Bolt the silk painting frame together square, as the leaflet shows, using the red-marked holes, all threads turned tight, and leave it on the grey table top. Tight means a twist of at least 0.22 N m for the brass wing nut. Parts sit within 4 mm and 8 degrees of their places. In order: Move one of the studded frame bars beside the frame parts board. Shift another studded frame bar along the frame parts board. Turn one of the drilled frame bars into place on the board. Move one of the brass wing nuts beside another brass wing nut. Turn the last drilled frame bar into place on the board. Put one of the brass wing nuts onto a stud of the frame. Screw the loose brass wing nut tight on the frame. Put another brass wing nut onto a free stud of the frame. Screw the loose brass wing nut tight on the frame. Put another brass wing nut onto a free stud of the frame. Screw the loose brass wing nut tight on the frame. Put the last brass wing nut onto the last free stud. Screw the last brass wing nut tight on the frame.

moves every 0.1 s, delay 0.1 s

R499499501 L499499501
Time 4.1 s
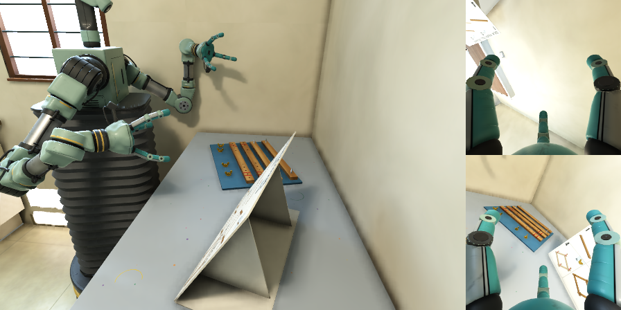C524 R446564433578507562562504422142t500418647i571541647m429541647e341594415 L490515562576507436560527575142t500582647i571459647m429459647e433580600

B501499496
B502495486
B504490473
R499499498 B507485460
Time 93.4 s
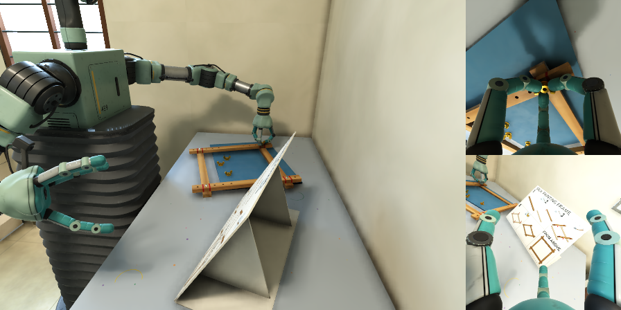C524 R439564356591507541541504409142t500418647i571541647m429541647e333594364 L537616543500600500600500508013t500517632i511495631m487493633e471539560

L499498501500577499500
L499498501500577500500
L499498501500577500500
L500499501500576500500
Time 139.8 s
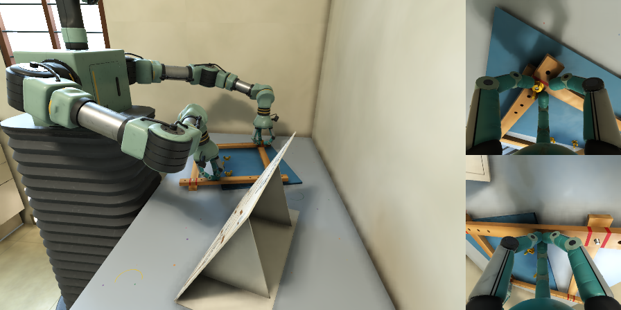C524 R486614458528595513417517554000t500491646i505502645m492502646e464555380 L537616544499600500592501461021t500517632i521488633m488493633e471538560

Lt500496500m505503500
Rt500511494i487494492m515492491 Lt500496500m500500499
Rt500520488i477488482m525486480 Lt500496500m500499499
Rt500524484i472485476m530484474 Lt500496500
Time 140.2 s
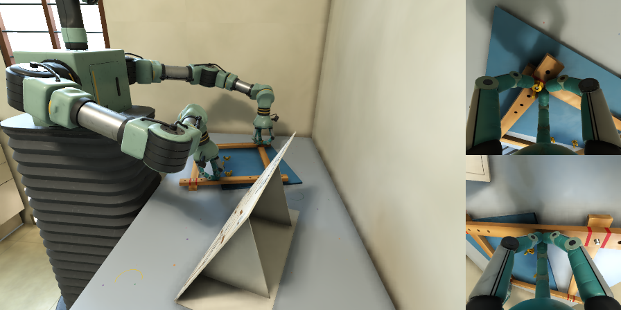C524 R485614458528595513417517554000t500492646i505502645m493501646e464555380 L537616544499600500592501461016t500512632i522488633m490495633e471538560

Rt500523485m530484475 Lt500496500
R498502498t500499501i502501502m500501501 Lt500496500
Rt500501501i501500502m502501501 Lt500496500
Ri500500502 Lt500499500i499500499m501500499
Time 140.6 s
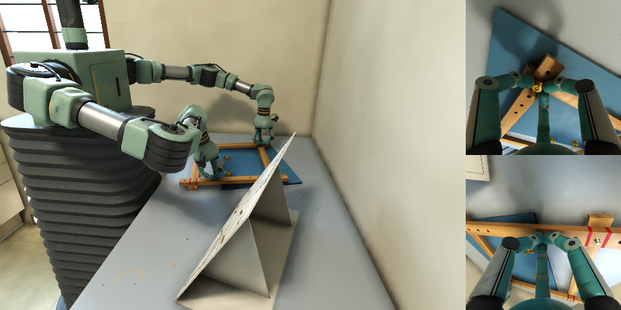C524 R486614458528595513417517554000t500491646i504503645m493501646e464555380 L537616544499600500592501461014t500508632i522488633m490495633e471538560

Rt500504500 Lt500497497i493503496m506503495
Rt500506497i495497497m509497496 Lt500494494i488506493m511506491
R499503498t500515491i484490488m520491486 L498498501500506500500i489506494m511506492
Rt500524484i474485477m531485475 L496498502500517500500t500492494i487507493m513506491
R498502498t500525484i472484476m532484474 L495499503500526500500t500491493i485508491m515506489
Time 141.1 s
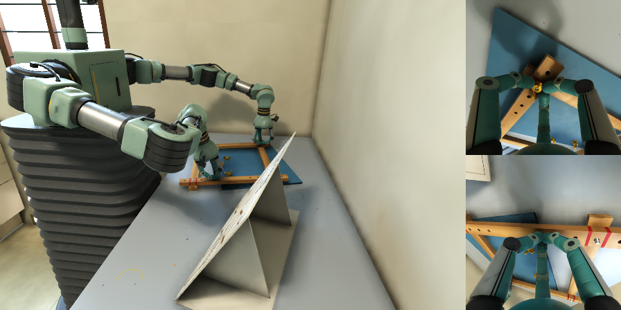C524 R485614458528595513417517554000t500492647i504503646m492502647e464555380 L537616544499600500592501460012t500507632i521488632m490496632e471538560

Rt500524484 L495500503500532499500t500489491i484510489m517507487
L496501502500534499500t500488490i484512488m519507485
L497501501500535500500t500487489i484514487m521506484
R499502498 L497500500501535500500i486515487m521504484
